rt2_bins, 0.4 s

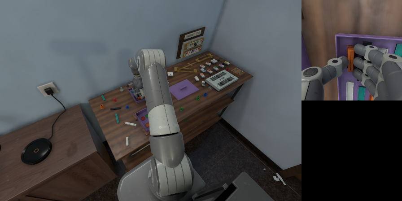R 661 -225 37, -15 1 -99, 99 -7 -15, 9, tips 0 -19 175, 30 13 178, 0 13 178, -30 13 178. Base. Camera 5 114 843, 54 -36 -76, -55 -83 0

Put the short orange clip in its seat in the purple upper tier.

0 128 128 125 128 128 128 255 128 124 130 128 129 129 128 129 129 128 129 129 128 128 128
